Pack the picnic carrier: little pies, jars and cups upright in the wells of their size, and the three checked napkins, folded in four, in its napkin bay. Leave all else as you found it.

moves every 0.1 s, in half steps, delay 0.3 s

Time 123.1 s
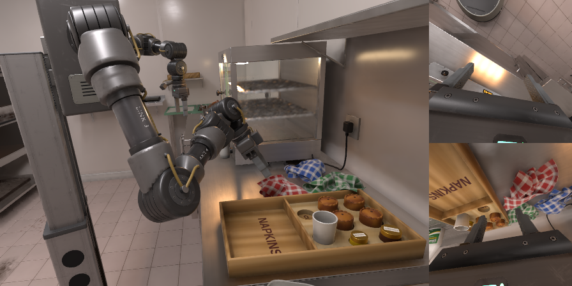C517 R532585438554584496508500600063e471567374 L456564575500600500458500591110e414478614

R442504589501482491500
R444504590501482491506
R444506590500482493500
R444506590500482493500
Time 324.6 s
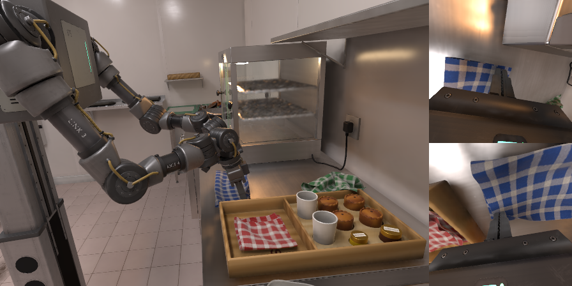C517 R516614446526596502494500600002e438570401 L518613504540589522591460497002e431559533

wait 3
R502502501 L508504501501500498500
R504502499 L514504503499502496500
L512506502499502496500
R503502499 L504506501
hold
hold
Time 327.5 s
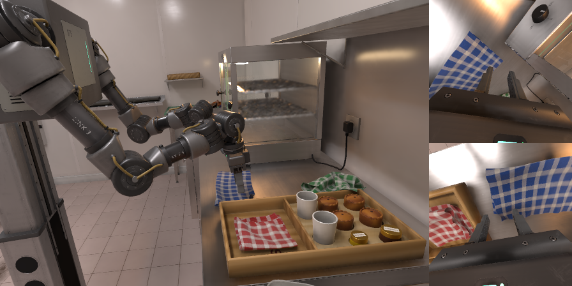C517 R513603445511599503494497600050e440567408 L512595505553584507572451550033e416569532

L470486521478470497500
R496498499 L470490526478468497500
L469494528478470497500
L471496530480470497500
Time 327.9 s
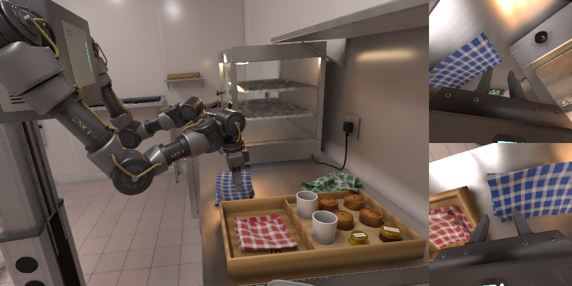C517 R511602445507600504494496600050e440567409 L505591508556583503557459571033e406574527

L470496532480468497500
L471498535480468497500
L471498535478468497500
L471498535478468497500
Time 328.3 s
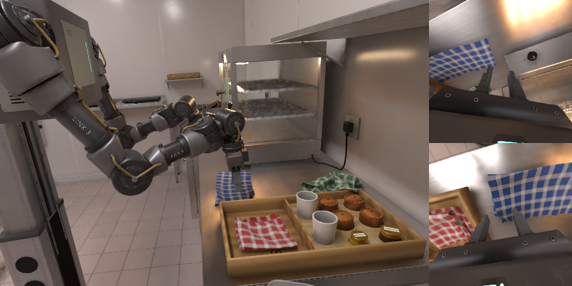C517 R511602445507600504494496600050e440567409 L498590515557582503539471587033e398576523

L472498533480470497500
L471498535480470497500
L471498535480468497500
L478498528484474499500
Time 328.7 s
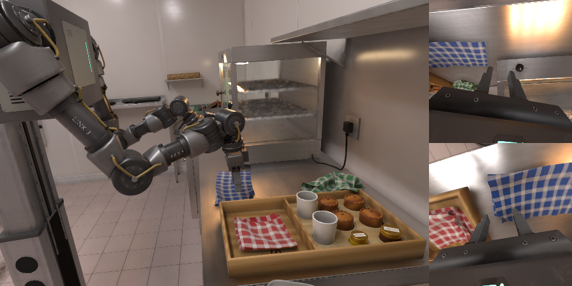C517 R511602445507600504494496600050e440567409 L492589522558582503517485597033e391578518

L484498522488482498500
L492500512
L497500503498496499500
L500500500
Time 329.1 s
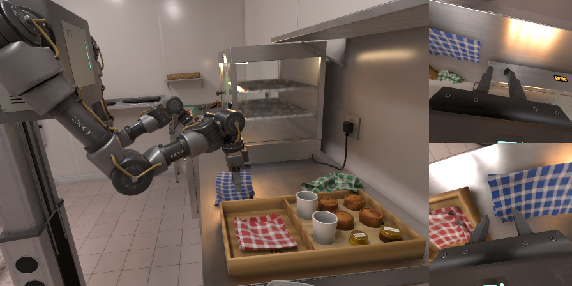C517 R511602445507600504494496600050e440567409 L487589528558581503497498600033e388578510

hold
hold
hold
hold
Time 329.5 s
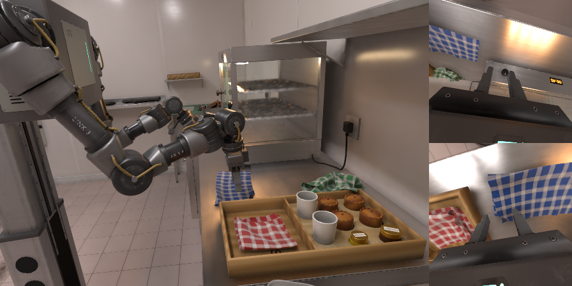C517 R511602445507600504494496600050e440567409 L487589529559581503494500600033e387578508

hold
hold
hold
R497510503499500502500
R494522504501500504500
